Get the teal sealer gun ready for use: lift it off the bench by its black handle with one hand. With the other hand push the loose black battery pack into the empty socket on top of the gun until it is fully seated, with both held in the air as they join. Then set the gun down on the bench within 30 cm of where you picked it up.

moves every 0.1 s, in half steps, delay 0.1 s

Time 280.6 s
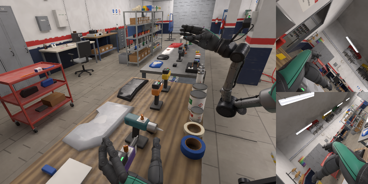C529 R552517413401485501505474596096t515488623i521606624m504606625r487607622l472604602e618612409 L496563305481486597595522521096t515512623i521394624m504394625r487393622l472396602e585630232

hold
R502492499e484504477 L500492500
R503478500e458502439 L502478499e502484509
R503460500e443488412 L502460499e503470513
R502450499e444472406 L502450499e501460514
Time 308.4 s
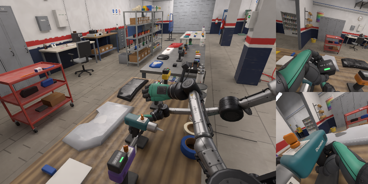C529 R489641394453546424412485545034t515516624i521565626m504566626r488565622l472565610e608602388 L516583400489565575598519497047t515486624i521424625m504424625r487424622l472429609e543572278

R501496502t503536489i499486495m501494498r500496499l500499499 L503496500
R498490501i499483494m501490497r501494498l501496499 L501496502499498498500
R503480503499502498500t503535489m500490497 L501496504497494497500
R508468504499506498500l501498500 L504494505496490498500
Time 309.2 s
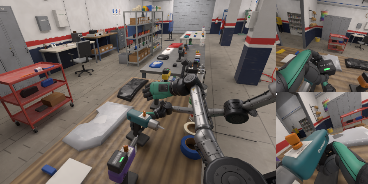C529 R493636395447547429416486553031t514520624i521565625m504567625r487567622l472565609e619608390 L517582401484569571598517506047t515486624i521424625m504424625r487424622l472429609e544570284

R550466511499534498500 L509492511491478495500e514474545
R549466509499536498500 L508488509491480495500e512460542
R550464511499538498500e551538432 L506488508491480495500e514454543
R550464511499538498500e540532423 L508488506491478495500e518452544
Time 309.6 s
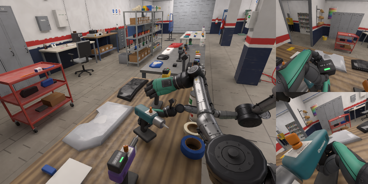C529 R503630398433548444431487571031t514520624i521565625m504567625r487567622l472565609e635615389 L518581403476574563597514520047t515486624i521424625m504424625r487424622l472429609e547565293

R550468513502538499500e532526422 L509494508492480496500e520458540
R548472515500536497500e525522423 L509498508493484498500e521470535
R545472514500534497500e518514434 L505504506493488498500e517480527
R537476511500528497500e515508449 L503508503496490498500e514486520
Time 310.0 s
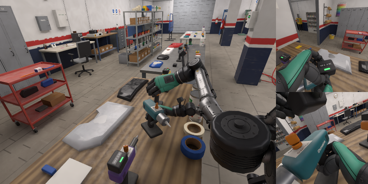C529 R512624401421549464452487586031t514520624i521565625m504567625r487567622l472565609e643621373 L519580405470578555594513532047t515486624i521424625m504424625r487424622l472429609e551557302

R528480508499522498500e510504468 L502512499497494500500e507490512
R518486503499514498500e506502485 L504514499e503492503
R508490501e502500496 L503512497e500492500
L502506499e499494498
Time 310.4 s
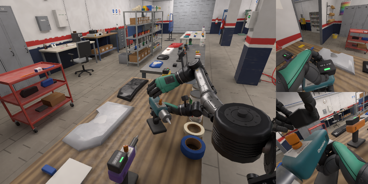C529 R518621404417550477466487593031t514520624i521565625m504567625r487567622l472565609e646622365 L519583405468580551592514536047t515486624i521424625m504424625r487424622l472429609e553555305

L502502499e499492498
hold
hold
hold
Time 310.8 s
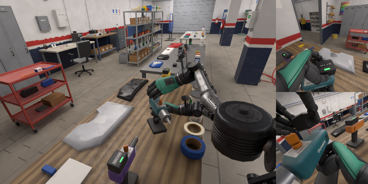C529 R518621404417550477467487593031t514520624i521565625m504567625r487567622l472565609e646622365 L519585406468579552592514536047t515486624i521424625m504424625r487424622l472429609e553553305

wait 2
L502496496
hold
R504494499500502500500
Rt506536488
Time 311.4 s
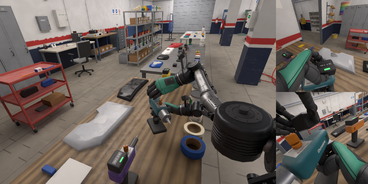C529 R518621404417550477467487593031t514520624i521565625m504567625r487567622l472565609e645622365 L519585405468580552592514536047t515486624i521424625m504424625r487424622l472429609e553553304

hold
hold
R502496499 L506500498
L509504498500502500500
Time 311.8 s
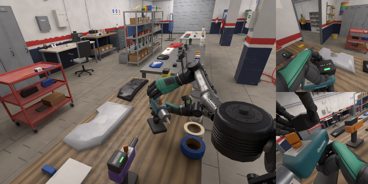C529 R518621404416550478467487594031t515520624i521565625m504567625r487567621l472565609e645622364 L519585405468580552592514536047t515486624i521424625m504424625r487424622l472429609e553553304

L510510497
L509514498500504503500
L506512498i500519496m499512497r501505499
L503506497
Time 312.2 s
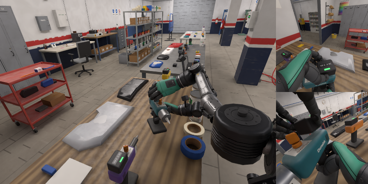C529 R518621404416550478467487594031t515520624i521565625m504567625r487567621l472565609e645622364 L520588405468580552593515534047t515486624i521424625m504424625r487424622l472429609e552555304

L503502497
hold
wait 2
L503496497500502500500
L504498499499504498500
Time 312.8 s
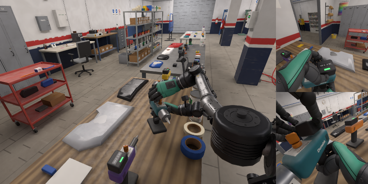C529 R518621404416550478467487594031t515520624i521565625m504567625r487567621l472565609e645622364 L520589405468579552593515534047t515486624i521424625m503424625r487424621l472429609e552556304

L504502499499504498500
L502506499
L502508499500502500500
L503508497
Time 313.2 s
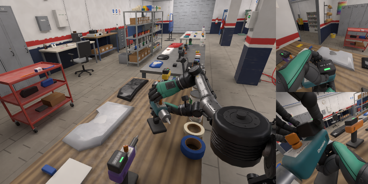C529 R518621404416550478467487594031t515520624i521565625m504567625r487567621l472565609e645622364 L521590405470580552594514532047t515486625i521424625m503424625r487424621l472429609e552556303

L503510497
L503512497
L503514497
L503518497499500498500
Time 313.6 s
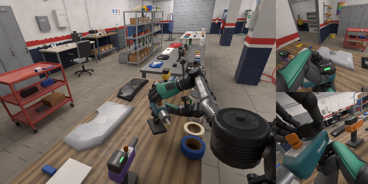C529 R518622404416550478467487594031t515520624i521565625m504567625r487567621l472565609e646622364 L520591405470580552594515531047t516486625i521424625m503424625r488424621l472429609e552557303

Rt504535488i500484495r501496499 L502520499
L502522499t499464491m501511497
L503524497
L504526499
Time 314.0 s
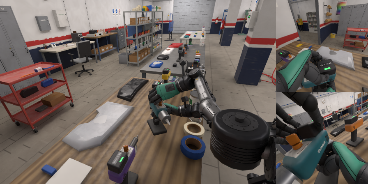C529 R518623404416550477467488594031t513520624i521565625m503568625r487567622l471565609e646622364 L520592405470580552594515531046t517486625i521424625m503425625r488424621l472429609e552558303

L504528499t501465490r500504500
L504530499
R503494497500500500500 L503496497500500500500
hold
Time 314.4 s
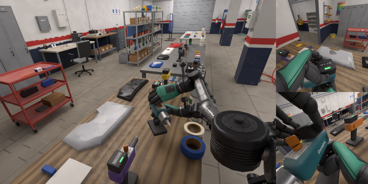C529 R518624404417550477467489594031t511520624i521564625m503568625r487568622l470566609e646622364 L520594405470580552594515531046t518485624i522423625m504424625r488424621l472429609e552559303

R504494499
hold
hold
hold
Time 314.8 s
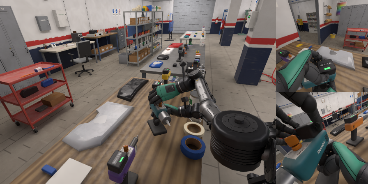C529 R518624404416550477467489594031t512520624i522564625m504568625r487567622l471566609e646622364 L521593405470580552594515531046t517485624i521423625m504424625r487424622l472429609e552558303

L503494500500500497500
L503490500t502465490
L503486500
L503486497500500500500
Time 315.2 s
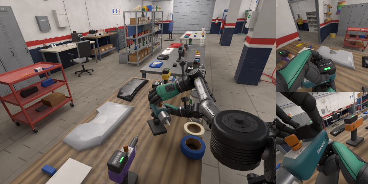C529 R518623404416550477467488594031t512520624i522564625m504568625r488567621l471566609e646622364 L520593405471580552594514531046t517485624i521424625m504424625r487424622l472429609e552558303

hold
Rt504535488l500498500
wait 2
Rl501497499 L503496497t504465490
hold
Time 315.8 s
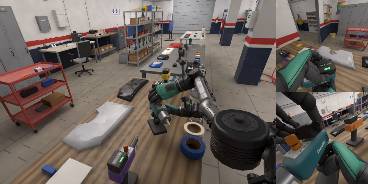C529 R518623404416550477467488594030t513520624i522564625m504568625r488567621l471566610e646622364 L520592405471580552594514531047t516485624i521424625m503424625r487424622l472429609e552558303

hold
hold
L502494499t504469493i499518497m501510498
Lt502485498i500508499m500505499r500502500
L503494497t500501500i501500500m499500500r500499500
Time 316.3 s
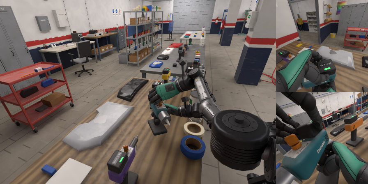C529 R519623404416550477467488594030t513520624i522564625m504567625r488567621l471565609e646622364 L520592405471580552594514531047t516485625i521424626m504424625r487424622l472429609e552558303

R502496499 Li500499500m500499500l500499500
Lt500501500i500498500m500498500r500498500l500498500
Rt503535488l501498500 Lt500501500i500498500m501498500r500497500l500496500
Lt501503500i500496500m500496500r500496500l500495500
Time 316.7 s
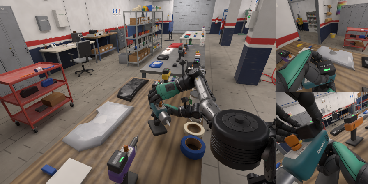C529 R519624404417550477467489594030t512520624i522564625m504568625r488567621l471566609e646622364 L521592405471580552594514531052t516488625i521421626m503422626r487422622l472428609e552558303

Lt500507500i500491500m500492500r500492500l500486500
Lt499505500i500493500l501489500
Lt499502500i500497500m501497500
Lt499499500l500497500
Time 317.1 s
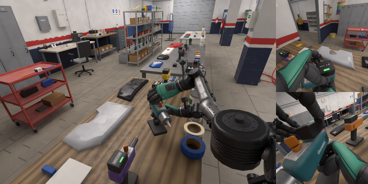C529 R518624404416550477467488594030t511520624i522564625m504568625r487568622l471567609e646622364 L521592405471580552594514531065t516493625i521413626m504414626r487414622l473415609e552558303

L502488499i500501500
L502472499t500501500i500499500m500498500r501498500l499496500
R503500497 L505454488t500507500i500493500m500492500r501492500l500495498
R504508499e506500511 L510442474t500511500i500489500m500489500r500489500l500491497e482466481
R504526499e515500521 L513446450e470456460
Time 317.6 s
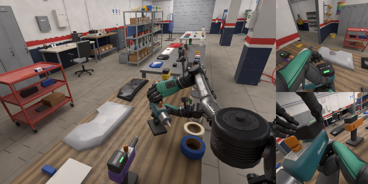C529 R518624404416550477467488594030t511520624i522564625m504568625r487568622l471567609e646622364 L521587405471580552594514531068t515494625i521412626m504412626r488411622l472410609e551556302

R504542499e517498530 L520460427l500496499e462466441
R504552499e517498527 L525476407l500498499e457484426
R503550497498500501500e513498523 L527484397e460494419
R504540499e508498516 L529488396e468498420
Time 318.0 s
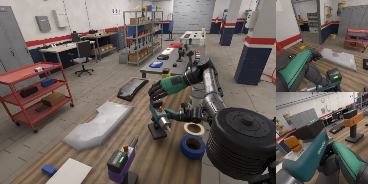C529 R519633404416550477467488594030t511520624i522564625m504568625r487568622l471567609e649622368 L524579392470580552594514532085t515504625i521403626m504404626r487403622l472404606e544550291

R504528499e505498512 L528490402498500501500e475500425
R503514500e503498510 L522492423e483500442
R503510500t506535488e502498512 L515496446
R503506500e503498513 L510498471
